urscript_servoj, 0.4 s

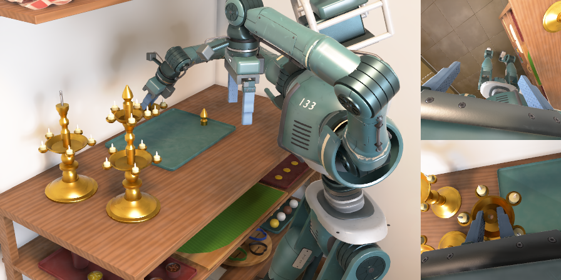R joints 101 78 -95 118 -120 89 80, 463 -431 242, 43 -38 -82, -65 -76 1, 23. L joints 154 38 -110 104 -38 101 -118, 316 156 468, 0 0 -100, 0 -100 0, 110. Torso joints 450. Base. Camera 599 1182 921, -19 -87 -45, -98 20 2
servoj([1.7702, 1.3643, -1.6614, 2.0608, -2.0872, 1.5478, 1.3928]) # right
rq_move(201) # right
servoj([2.6879, 0.6705, -1.9167, 1.8097, -0.6614, 1.7711, -2.0621]) # left
rq_move(0) # left
set_torso([0.450])
set_base([0.000, 0.000, 0.0000])

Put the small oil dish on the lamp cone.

servoj([1.8232, 1.1738, -1.5821, 1.8183, -1.9294, 1.4168, 0.9769]) # right
rq_move(227) # right
